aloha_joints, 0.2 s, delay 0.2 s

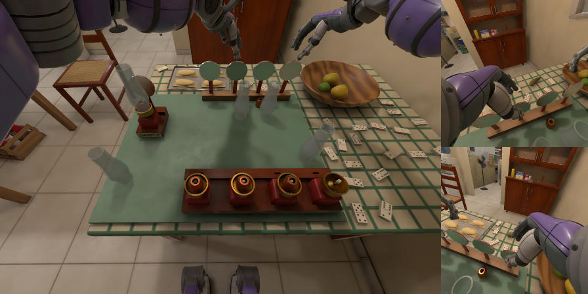R joints 122 40 -90 49 109 -48 9, 737 -258 226, 6 42 -91, 100 1 7, 45, tips 14 17 125, 24 76 125, 6 77 126, -10 40 66. L joints 133 7 -117 52 99 -33 57, 735 -56 226, 6 -42 -90, -100 0 -7, 44, tips 15 -17 125, 24 -76 126, 7 -76 125, -10 -41 66. Torso joints 375. Base. Head 0 56. Camera 175 0 482, 57 0 -83, 0 -100 0
[2.325, 0.117, -2.040, 0.914, 1.736, -0.583, 1.003, 0.46, 0.015, -0.017, 0.125, 0.024, -0.076, 0.126, 0.007, -0.076, 0.125, -0.010, -0.041, 0.066, 2.123, 0.698, -1.568, 0.854, 1.899, -0.831, 0.155, 0.46, 0.014, 0.017, 0.125, 0.024, 0.076, 0.125, 0.006, 0.077, 0.126, -0.010, 0.040, 0.066, 0.375, 0.000, 0.000, 0.000, -0.001, 0.970]

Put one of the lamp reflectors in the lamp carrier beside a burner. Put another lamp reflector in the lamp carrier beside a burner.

[2.269, 0.056, -2.051, 0.809, 1.697, -0.570, 1.052, 0.46, 0.015, -0.017, 0.125, 0.024, -0.077, 0.126, 0.007, -0.076, 0.125, -0.010, -0.041, 0.066, 2.086, 0.667, -1.576, 0.812, 1.859, -0.758, 0.216, 0.46, 0.015, 0.016, 0.125, 0.024, 0.075, 0.125, 0.006, 0.076, 0.125, -0.010, 0.040, 0.066, 0.375, 0.000, 0.000, 0.000, -0.002, 0.968]
